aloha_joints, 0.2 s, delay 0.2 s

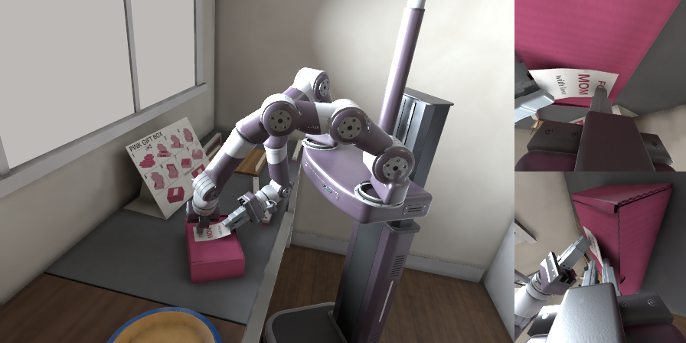R joints -30 40 63 94 12 -82 101, 430 -25 892, 87 27 -41, -43 0 -90, 12. L joints -16 54 22 72 49 31 62, 521 -32 888, 6 -42 -90, 100 -1 6, 0. Torso joints 779. Base. Camera 618 856 1529, -27 -86 -44, -96 26 7
[-0.275, 0.943, 0.384, 1.248, 0.853, 0.548, 1.089, 0.00, -0.529, 0.697, 1.100, 1.637, 0.207, -1.430, 1.763, 0.13, 0.779, 0.000, 0.000, 0.000]

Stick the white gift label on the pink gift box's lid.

[-0.276, 0.956, 0.382, 1.239, 0.850, 0.546, 1.094, 0.00, -0.286, 0.631, 1.190, 1.718, -0.011, -1.607, 1.676, 0.15, 0.778, 0.000, 0.000, 0.000]
